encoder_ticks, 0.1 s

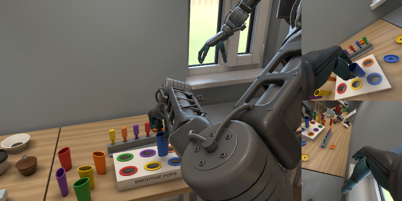R joints 2 138 -39 139 36 4 70, 354 -378 293, 0 0 -100, 91 42 0, 96, tips 15 -12 123, 21 106 124, 4 106 125, -13 107 122. L joints 32 57 -63 126 36 -54 29, 413 128 146, 1 0 -100, -77 64 0, 12, tips 15 -29 124, 15 -67 125, 6 -45 63, -10 -44 55. Torso joints 523. Base. Camera 150 740 568, 41 -82 -40, -90 -43 -4
2075,3624,1609,3624,2463,2092,2845,96,15,-12,123,21,106,124,4,106,125,-13,107,122,2417,2697,1328,3483,2456,1437,2373,12,15,-29,124,15,-67,125,6,-45,63,-10,-44,55,523,0,0,2048

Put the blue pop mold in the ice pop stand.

2075,3624,1610,3624,2463,2091,2845,96,15,-12,123,21,106,124,4,106,125,-13,107,122,2408,2727,1308,3520,2486,1471,2305,0,16,-40,121,16,-56,122,6,-45,62,-10,-44,55,523,0,0,2048
